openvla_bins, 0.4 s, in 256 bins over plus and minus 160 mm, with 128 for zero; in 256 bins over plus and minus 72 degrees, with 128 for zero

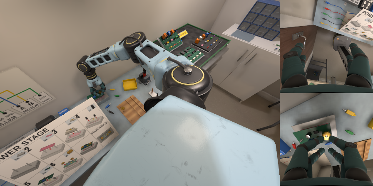R -272 -6 721, 5 66 75, 92 -32 22, 10, tips 19 -13 131, 19 14 132, -19 12 131, -19 -12 131. L -516 332 51, 0 56 83, 50 -72 49, 112, tips 19 66 131, 19 -66 131, -19 -66 131, -19 66 131. Base. Head -60 56. Camera 1498, 0 -56 -83

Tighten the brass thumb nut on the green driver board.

130 127 129 128 116 110 20 128 128 128 128 127 128 128 128 128 128 128 128 128 128 128 128 128 128 255 128 128 128 128 128 128 128 128 128 128 128 128 128 128 128 128 128
